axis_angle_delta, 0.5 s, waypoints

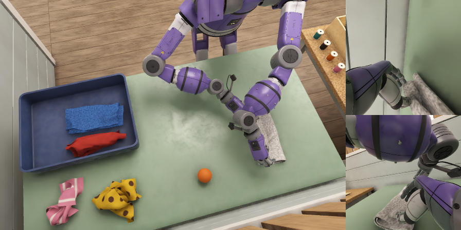R 470 -25 57, 26 76 -59, 94 -6 34, 37, tips 15 21 124, 21 73 125, 4 73 125, -12 72 122. L 661 -41 56, 22 70 -68, -96 29 0, 36, tips 15 -21 124, 21 -72 125, 4 -72 125, -12 -72 121. Base. Camera 759 -491 1040, -36 10 -93, 25 97 1

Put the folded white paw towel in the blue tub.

right position: -0.3 -0.4 1.0; rotation: -0.89 0.16 0.42 13.4; gripper: 3.5; thumb: 0.0 0.0 0.0; index: 0.0 0.0 0.0; middle: 0.0 -0.1 0.0; ring: 0.0 0.0 0.0
left position: 0.1 -0.3 1.0; rotation: -0.87 0.10 0.48 11.1; gripper: 3.6; index: 0.0 0.0 0.0; middle: 0.0 -0.1 0.0; ring: 0.0 0.0 0.0
base: 0.0 0.0 0.0
